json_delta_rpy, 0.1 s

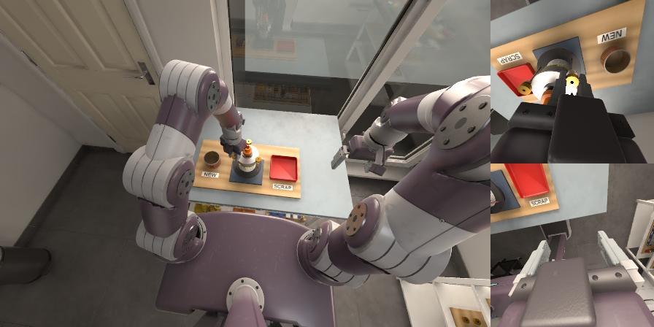R 331 -295 363, 0 0 -100, 0 -100 0, 94. L 422 105 203, 0 0 -100, 44 90 0, 24. Base. Head 7 60. Camera 8 7 878, 49 6 -87, 12 -99 0

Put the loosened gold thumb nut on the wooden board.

{"left": {"position": {"x": 1.6, "y": 1.6, "z": 11.2}, "rotation": {"roll": 0.0, "pitch": 0.1, "yaw": -4.0}, "grip": 0.00}}
